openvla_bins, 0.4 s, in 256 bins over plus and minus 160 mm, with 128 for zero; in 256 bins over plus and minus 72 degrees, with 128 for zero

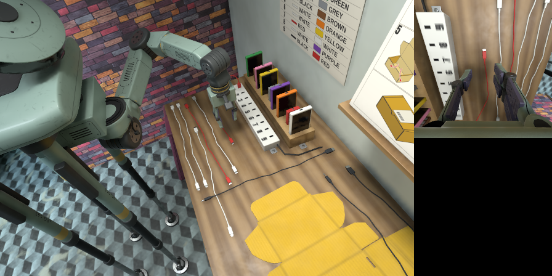R 73 -73 953, 20 62 76, -94 35 -4, 45. Base. Camera 798, -20 -63 -75

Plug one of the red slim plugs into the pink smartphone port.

135 153 156 128 128 128 97 128 128 128
